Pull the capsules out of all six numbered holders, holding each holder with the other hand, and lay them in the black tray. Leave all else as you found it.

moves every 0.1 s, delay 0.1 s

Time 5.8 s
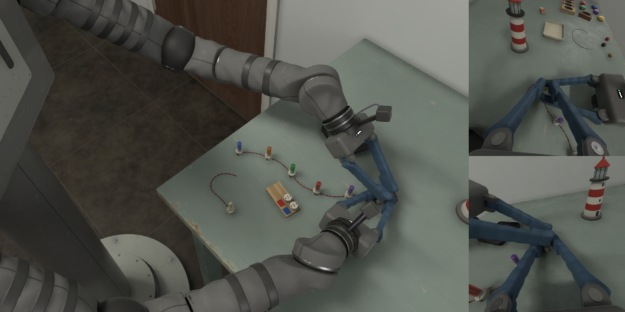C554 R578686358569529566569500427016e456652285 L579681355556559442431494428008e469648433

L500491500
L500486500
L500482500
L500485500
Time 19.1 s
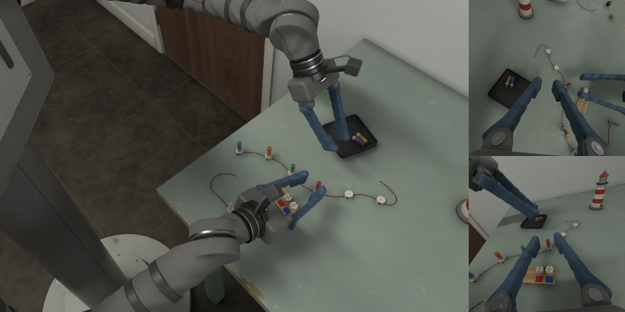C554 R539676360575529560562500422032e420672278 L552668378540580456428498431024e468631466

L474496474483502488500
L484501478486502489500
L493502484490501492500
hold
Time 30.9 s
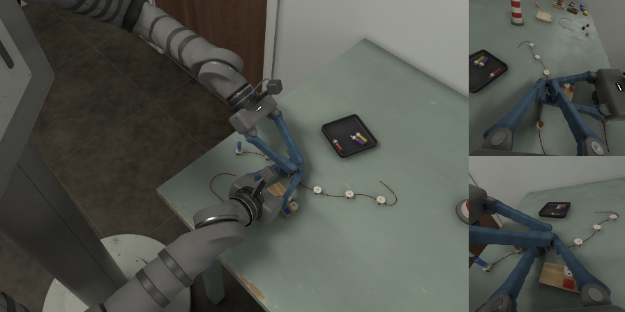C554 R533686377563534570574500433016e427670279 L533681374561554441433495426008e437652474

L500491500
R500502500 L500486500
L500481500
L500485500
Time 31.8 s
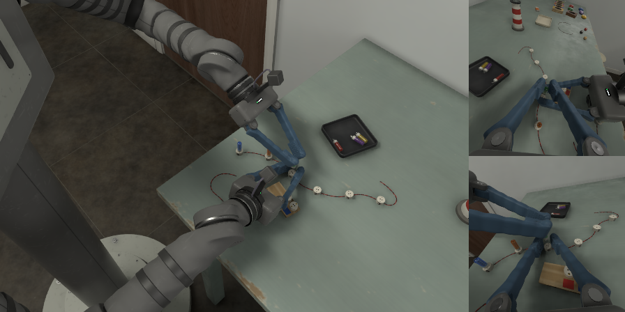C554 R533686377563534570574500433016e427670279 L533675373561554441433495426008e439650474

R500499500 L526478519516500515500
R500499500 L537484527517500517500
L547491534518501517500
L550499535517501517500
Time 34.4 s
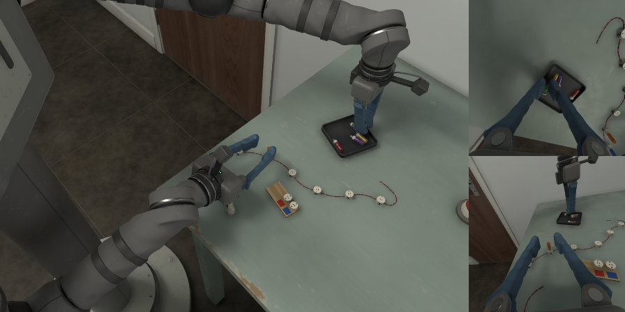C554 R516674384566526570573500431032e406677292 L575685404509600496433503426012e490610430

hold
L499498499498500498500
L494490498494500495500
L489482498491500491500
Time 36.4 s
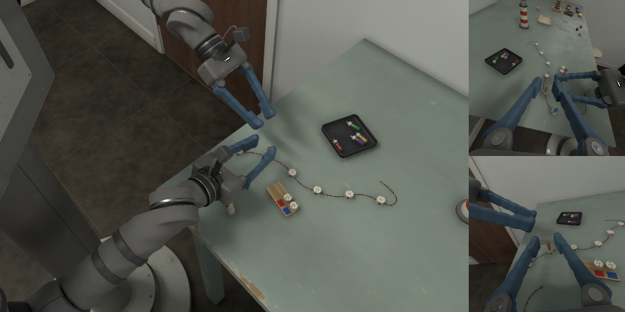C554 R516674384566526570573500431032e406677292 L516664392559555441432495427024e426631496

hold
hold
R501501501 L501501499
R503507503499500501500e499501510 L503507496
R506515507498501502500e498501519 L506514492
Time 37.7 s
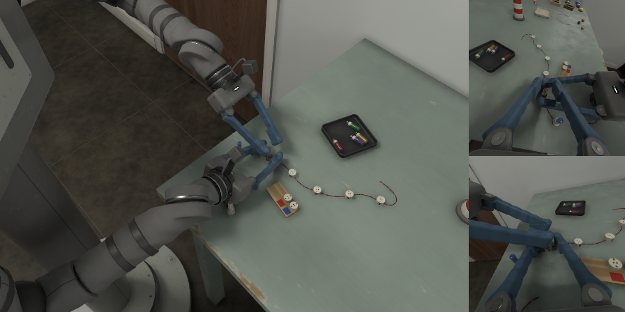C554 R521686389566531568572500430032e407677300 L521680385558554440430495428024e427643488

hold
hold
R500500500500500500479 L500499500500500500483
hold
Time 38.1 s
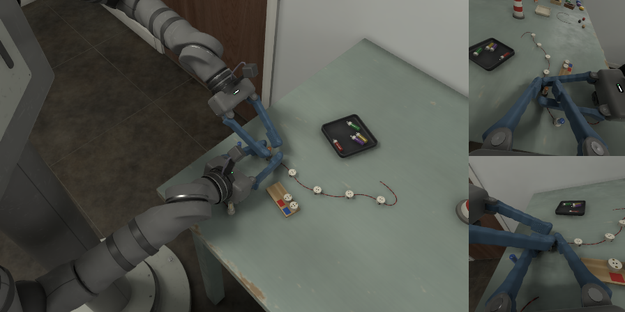C554 R521686389566532568572500430032e407677300 L521681385558555440430495428024e427643487

hold
L501500500
hold
hold
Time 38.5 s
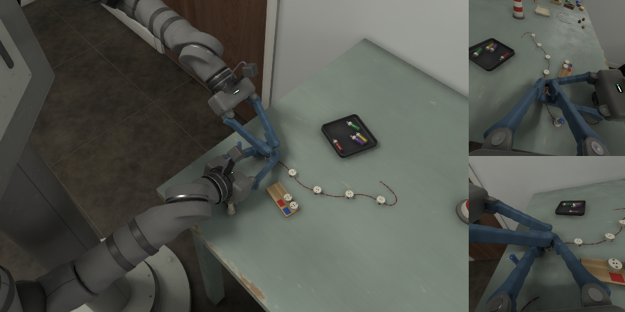C554 R521686389566532568572500430016e407677300 L521681385558554440430495428008e427643487

L500500500500500500497
hold
hold
L500498500
L500496500
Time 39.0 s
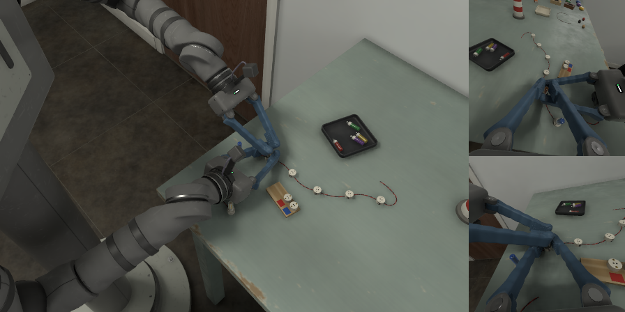C554 R521686389566532568572500430016e407677301 L521681385558555440430495428008e427643487

L500494500
L500492500
L500486500
L500482500
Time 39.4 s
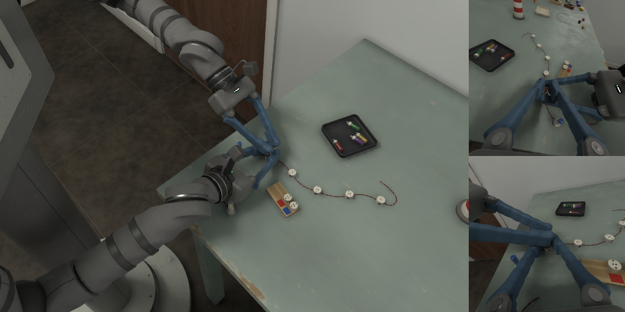C554 R521685389566531568572500430016e407677301 L521679385558555440430495428008e428643487

L500485500
hold
hold
hold
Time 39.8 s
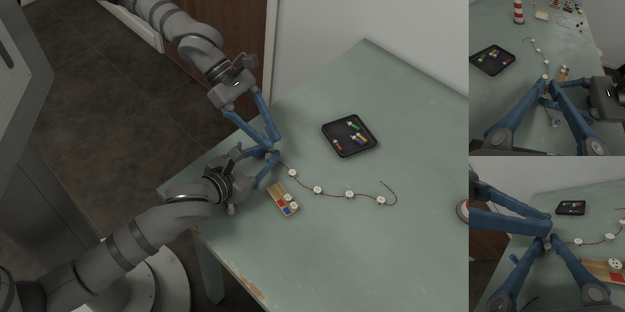C554 R521686388566532568572500430016e407677300 L521675385558554440430495428008e429641488

R500499500500500500516 L506491502505500505500
R500498500e498500504 L514483505511500510500
L530479510516500514500
L543484514518500516500
L553491517518501517500
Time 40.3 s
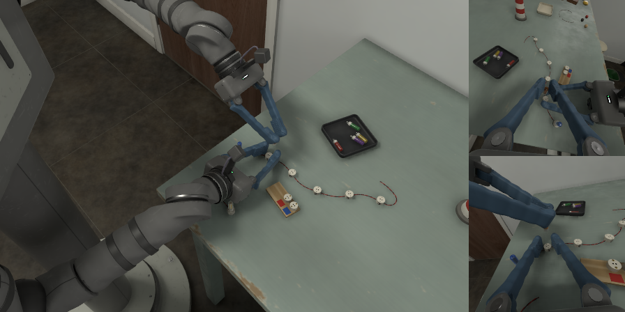C554 R521686389566532568572500430029e407677301 L525671387553565446431496428008e438637487

L557498517518501517500
L558505518518501516500
R499499500 L557511518518500516500
R496489499501498500500 L556516518518500515500
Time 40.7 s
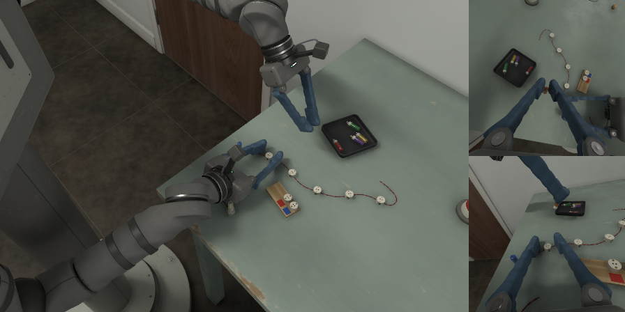C554 R521686389566532568571500430032e407677302 L544670392539583461431498428008e461628477

R490478498502496499500 L554521517519500515500
R478469496502494498500 L548527516519500515500
R466467496502493498500 L539530513519500514500
R457474497502493498500 L526529510516499512500
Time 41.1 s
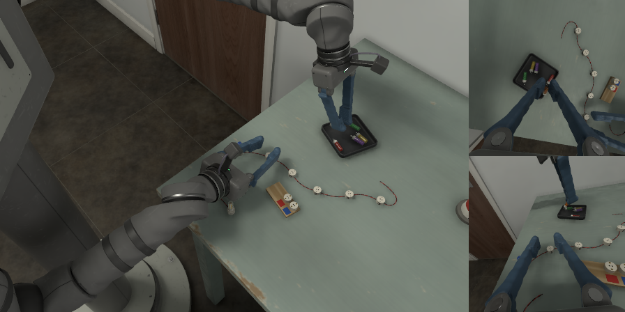C554 R516678388564530571574500433032e405678297 L564678398519596482430500429008e483615452

R455484499503494498500 L514524507513499509500
R462496500503495498500 L506517504
R472502501502496499500 L502509502505500502500
R485503500501497499500 L501504501502500500500
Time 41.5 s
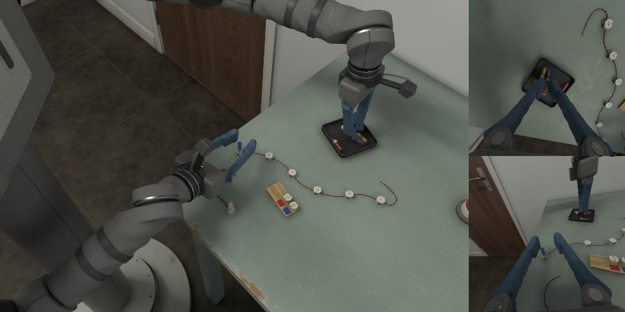C554 R503673387560527575578500438032e398678292 L569684400509599494430502428008e488612440

R493502500
R498501500 L500501500
hold
hold
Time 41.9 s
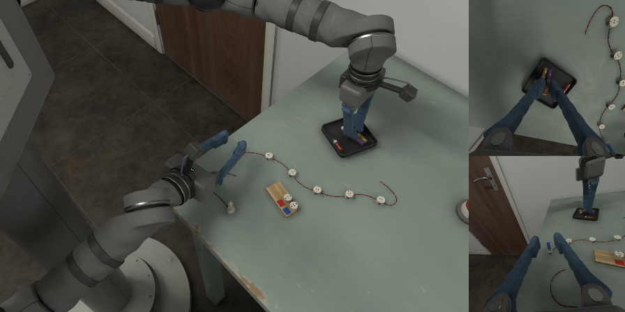C554 R500674387559526577580500439032e396678289 L569685401509600496430503428008e488612438

hold
L500500500500500500516
hold
hold
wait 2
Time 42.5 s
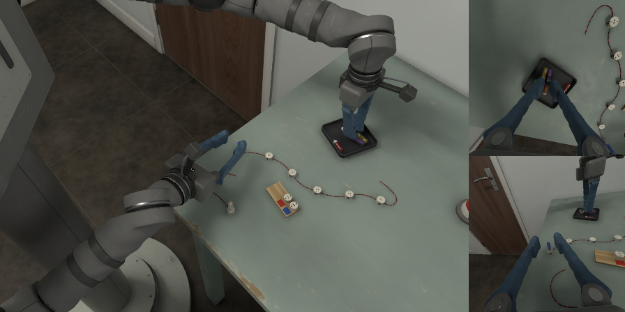C554 R500674387558526577580500440032e396678289 L569685401509600496430503428021e488612438

hold
L496495499497499497500
L490485499493499493500
L477476499489498489500
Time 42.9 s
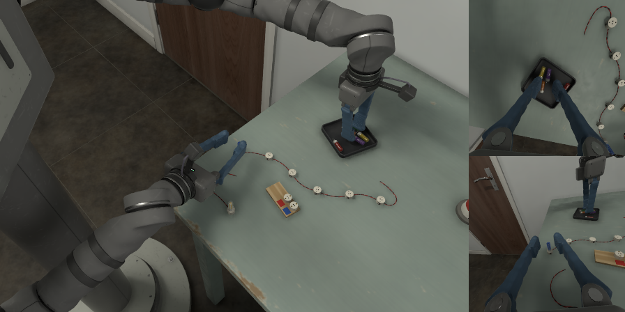C554 R500674387558526577580500440032e396678289 L569684400510599495431503428024e488613439

L462472499486498487500e461520574
L449472498485497486500e451523575
L441475499485497486500e444523571
L437478499485497486500e440520564
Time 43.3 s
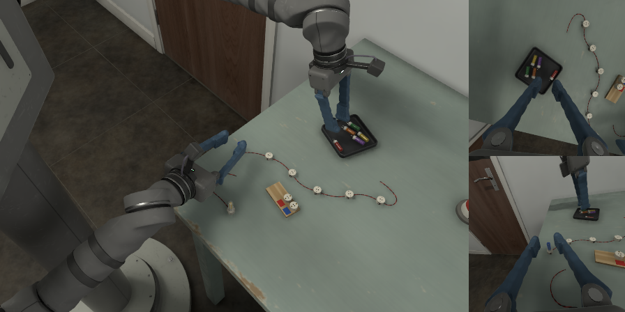C554 R500674387558526577580500440032e396678289 L556676400526595481433503425024e477618462

L435482498485498487500
L434484497485498486500
L434486497485498486500
L433487497485498486500
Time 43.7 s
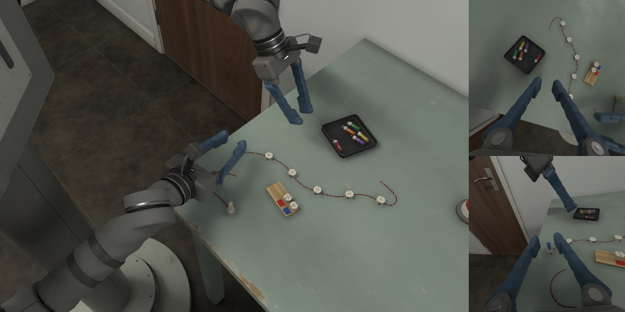C554 R500674387558526577580500440032e396678289 L535669400542584467436502423024e457624483

L433488496484498486500
L440490495486498488500
L454493495489499490500
L469496496492499493500
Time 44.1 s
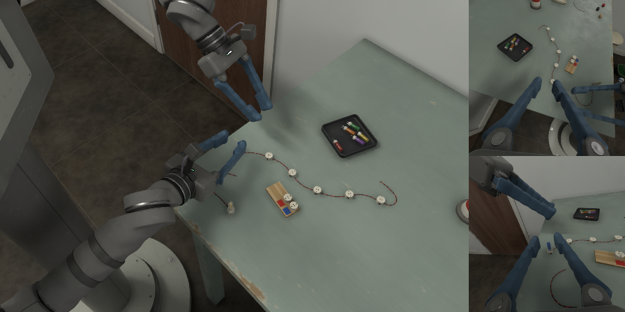C554 R500674387558526577580500440032e396678289 L513665399556570455439498421024e434624497

L477498496493500494500
L479498494493500495500e470511503
L479498494494500495500e458532493
L481500493493499494500e442558478
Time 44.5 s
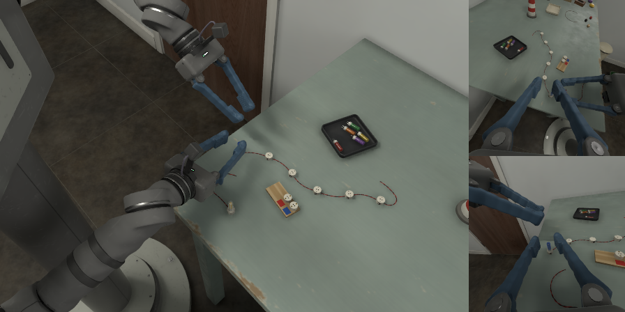C554 R500674387558526577580500440032e396678289 L505664397561562450439496421024e423622501

L484503496494498494500e437564469
L490504499e451547473
hold
L499501501500499499500
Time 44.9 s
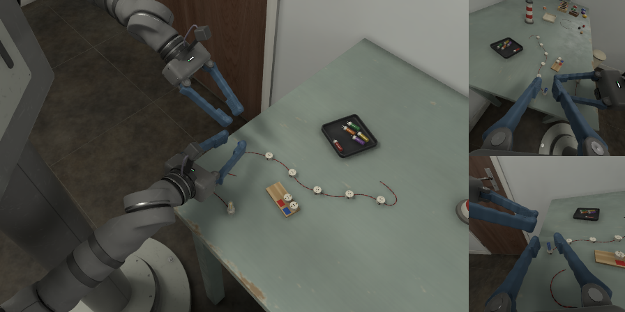C554 R500674387558526577580500440032e396678289 L499665396565555447440494420024e405640494

hold
hold
R500501500 L501501499
R503507503500500501500 L503507496e499509493
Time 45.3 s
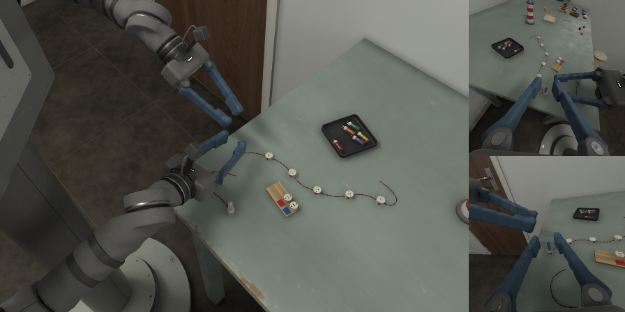C554 R500674387558526577580500440032e396678289 L499665396565555448440495420024e402643492

R505515507499500501500 L505513492500501500500e497520483
R509524511498501501500 L508522488e492533470
R510529513498501501500 L510527486e488540462
R509526511 L510530487e488536462
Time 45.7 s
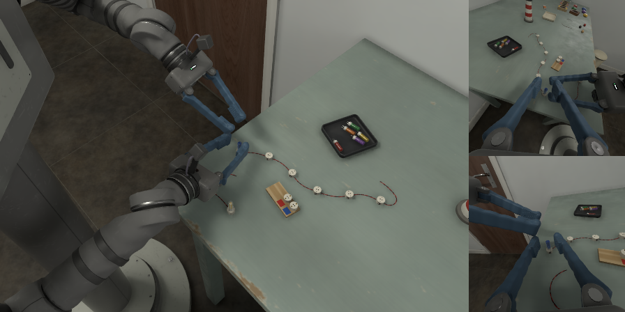C554 R501679390558527576579500439032e397678291 L501670393565555447439495421024e401648488

R507519508499500501500 L508530489e491526470
R504510504 L506525493500500500500e494515481
L504518496e496508490
L502510498e498504495
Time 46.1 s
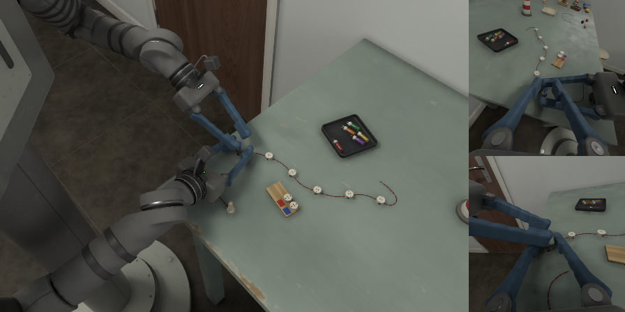C554 R504686392558529576579500439032e399678294 L504679390565554447439495421024e398658477

Le499501498
hold
hold
R500500500500500500479 L500500500500500500483
hold
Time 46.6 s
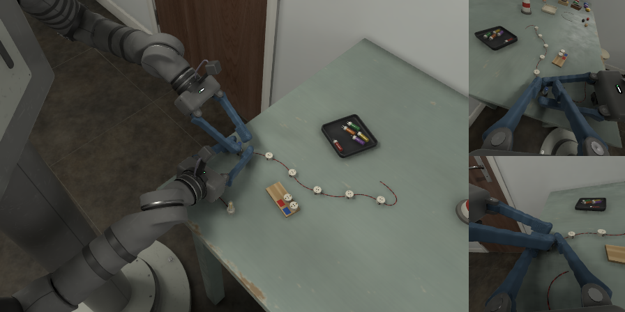C554 R504686392558529576579500439032e399678294 L504681389565554447439495421024e398659476

hold
hold
hold
hold
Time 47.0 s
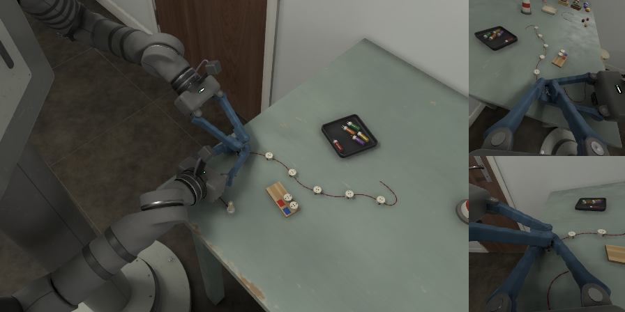C554 R504686393558529576579500439016e399678294 L504681389565554447439495421008e398659476

L500500500500500500497
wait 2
L500498501
L500496501
L500494500
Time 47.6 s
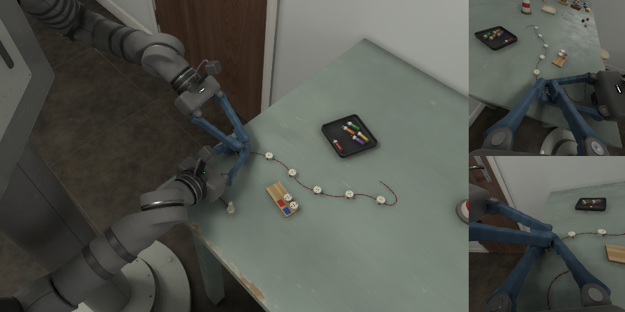C554 R504686393558529576579500439016e399678294 L504681389565554447439495421008e398659476

L500492500
L500486500
L500482500e504500500
L500484500e503501499
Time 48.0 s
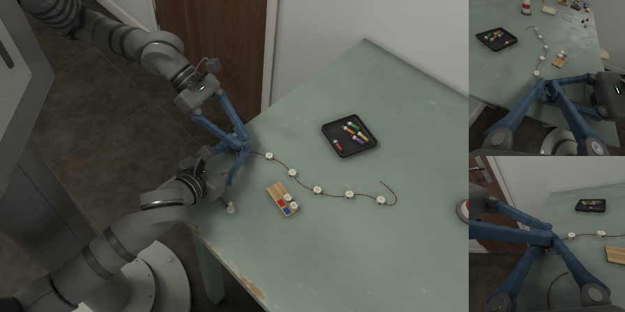C554 R504685393558528576579500439016e399678294 L504679389565554447439495421008e398659476

Le501501498
L500498500
hold
hold
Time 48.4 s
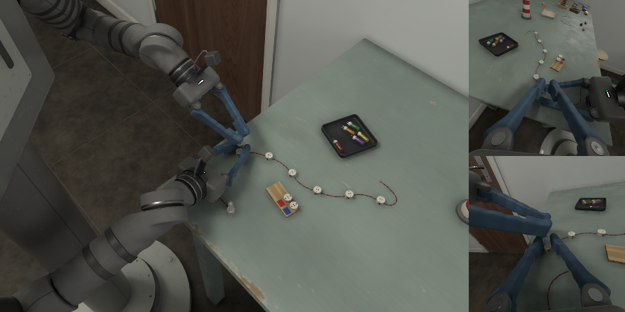C554 R504686392558529576579500439016e399678294 L504675389565554447439495421008e399659476

R500500500500500500516 L505492501
R500499500 L512483502
L526478504501500502500
L538482505503501504500
L547489506508501509500
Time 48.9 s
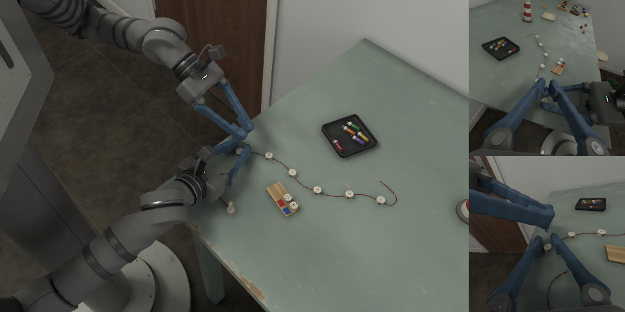C554 R504686392558529576579500439027e399678294 L508671390565555447439495421008e405658477

L551495507512501513500
L551499509514500515500
R500498500 L551503509515500516500
R498489498497495501500 L550506509515500517500e579463488
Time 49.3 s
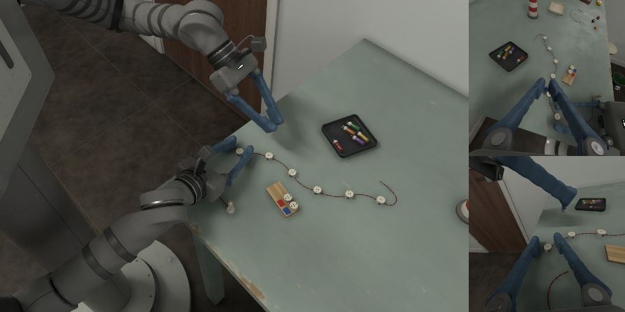C554 R504686392558529576579500439032e399678294 L524668392557568453439496421008e430653476

R495479494495490503500 L551508508515500517500e577455487
R492467485493486504500 L550511509515500517500e572449484
R488460477493484504500 L549513509515500517500e567447479
R486458469492483504500 L548516510515500517500e562448471
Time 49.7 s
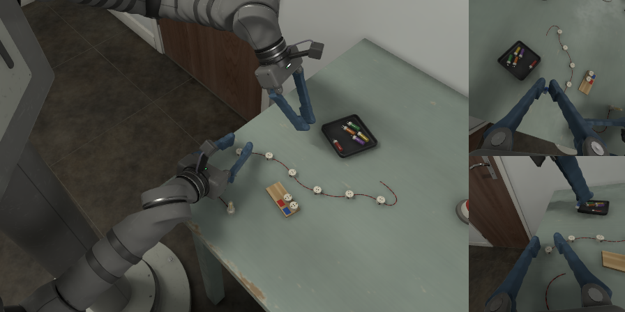C554 R502678390549535580585499448032e409676284 L544672395539586468439498420008e462635470

R485460465492483504500 L547519509515500516500e558450462
R485465464492483504500 L542523509516500516500e551456454
R486470465492484504500 L534525508515500515500e544465447
R488477470494486503500 L523523506513500513500
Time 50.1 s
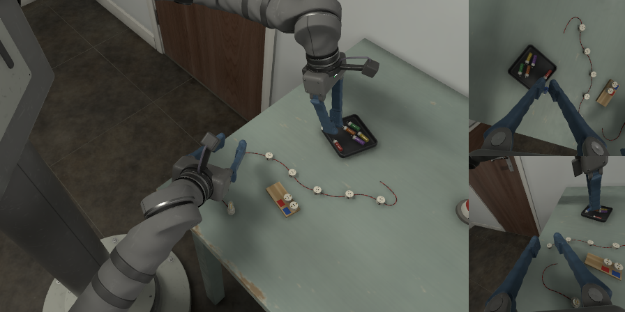C554 R498667380535543583592499462032e420670271 L557678397523596482439500421008e476622459

R491483477495488503500 L512520504510500510500
R494491487 L505513502
L501507501503500502500
hold
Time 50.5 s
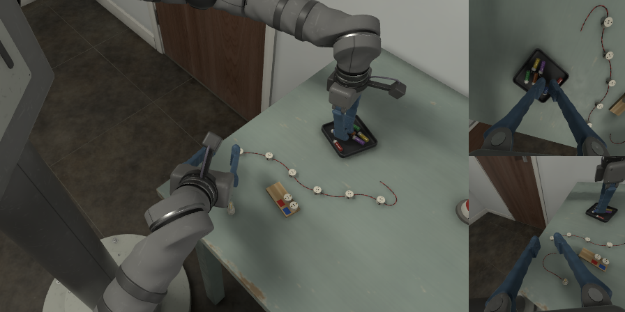C554 R494660371522550584597500475032e429662260 L563685399510599495439502421008e485616445

L500500500501500500500
hold
hold
hold
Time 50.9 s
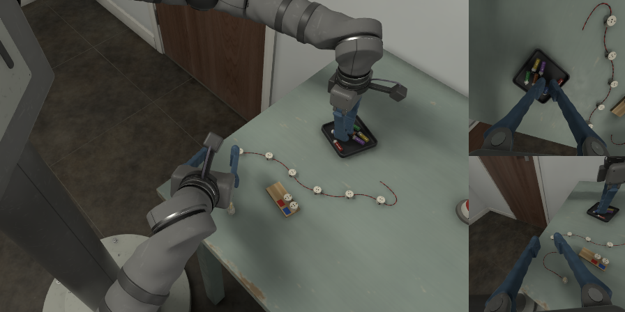C554 R494660371520550584597500476032e429661260 L563685399509599496439503421008e486616444

L500501500500500500516
hold
hold
hold
hold
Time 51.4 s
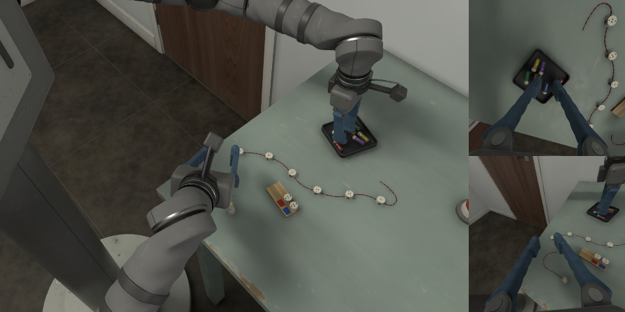C554 R494660371520550584597500476032e429661260 L563685399509600496439503421024e486616444

hold
L500492501497500497500
L499479503492500491500
L497463510488500486500
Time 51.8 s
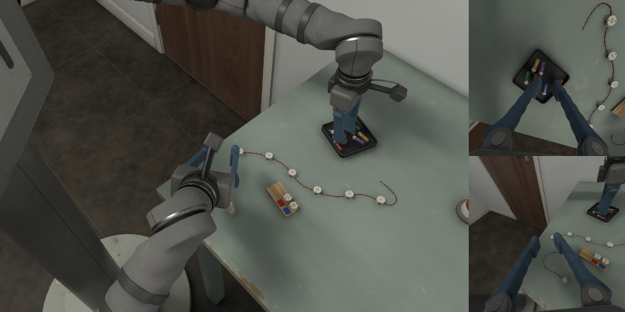C554 R494660371520550584597500476032e429662260 L563685399510599496439503421024e485616444

L492450520486500483500
L489445527485500483500
L487447532484500483500
L487457530486501484500
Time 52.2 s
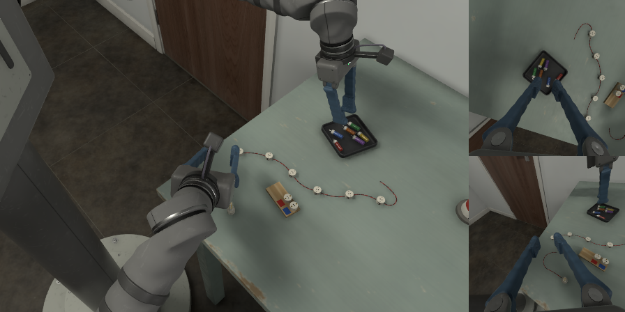C554 R494660371520550584597500476032e429661260 L562671404527594482439502421024e476617464

L489468525488501487500
L493479516492501491500
L497489509
L499496503498500498500
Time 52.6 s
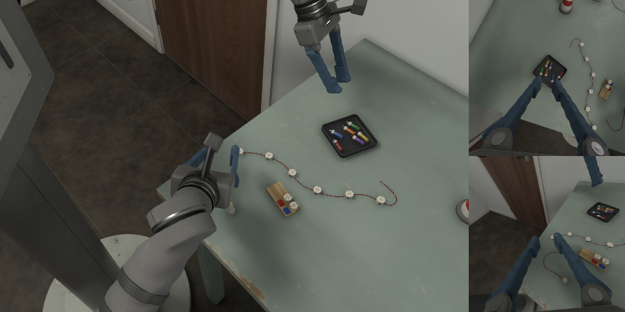C554 R494660371520550584597500476032e429662260 L558658413542585468439501421024e463618480

hold
R500499500
hold
hold
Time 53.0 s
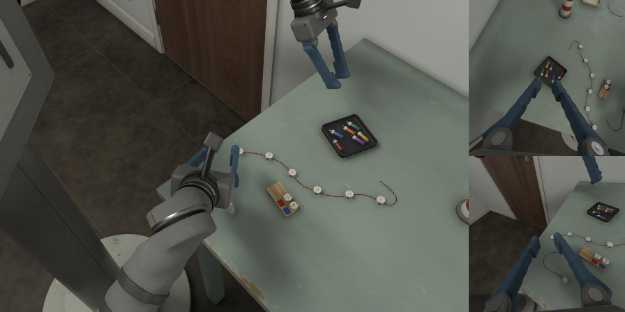C554 R494660371520550584597500476032e429662260 L558657414543584467439500421024e462618482

hold
hold
hold
hold
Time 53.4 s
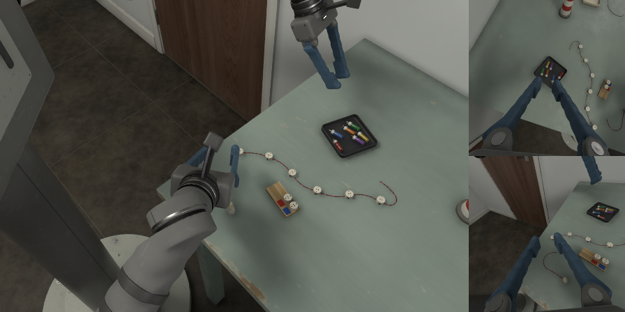C554 R494660371520550584597500476032e429661260 L558657414543584467439500421024e462618482

hold
hold
hold
hold
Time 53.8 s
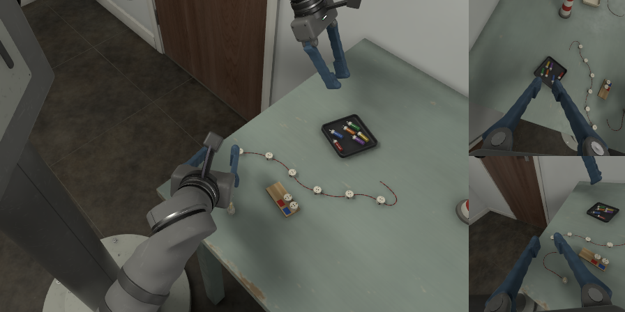C554 R494660371520550584597500476032e429661260 L558657414543584467439500421024e462618482

done
